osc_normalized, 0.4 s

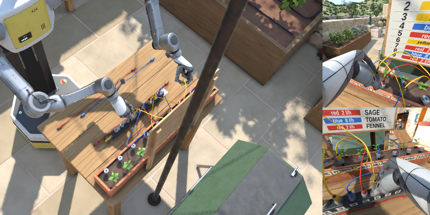R 688 164 88, 28 51 -82, 87 -50 -1, 0, tips 18 41 123, 19 63 124, 7 49 67, -11 47 60. L 788 414 234, 33 -47 -82, -82 -58 0, 0, tips 18 -40 122, 19 -63 123, 7 -49 67, -11 -47 60. Base. Camera 1230 -450 1708, -25 41 -88, 72 69 11

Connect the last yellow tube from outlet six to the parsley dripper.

[-0.004, -0.001, -0.059, 0.000, 0.000, 0.000, 1.00, -0.012, -0.092, 0.062, -0.018, 0.082, 0.069, 0.000, 0.000, 0.000, 0.000, 0.006, -0.007, 0.000, -0.005, -0.002, 0.000, 0.000, 0.000, 1.00, 0.000, 0.045, 0.025, -0.010, -0.044, 0.031, 0.000, 0.000, 0.007, 0.000, 0.000, -0.001, 0.000, 0.000, 0.000]
